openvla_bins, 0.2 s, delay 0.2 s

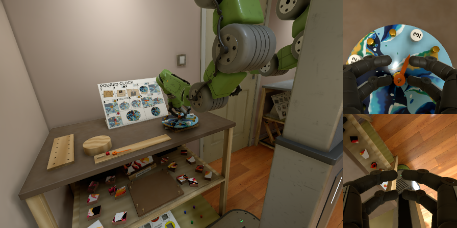R 399 -121 1033, 6 94 34, 100 -3 -8, 5, tips 18 -11 131, 18 10 131, -18 11 131, -18 -11 130. L 61 7 898, 35 69 63, 76 18 -62, 24, tips 19 20 130, 18 -20 131, -18 -20 130, -18 20 131. Base. Camera 1211, -5 -94 -34

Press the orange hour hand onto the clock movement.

128 128 128 128 128 128 11 128 128 128 128 128 128 128 128 128 128 128 128 128 126 127 108 123 144 49 128 128 128 128 128 128 128 128 128 128 128 128 128 128 128
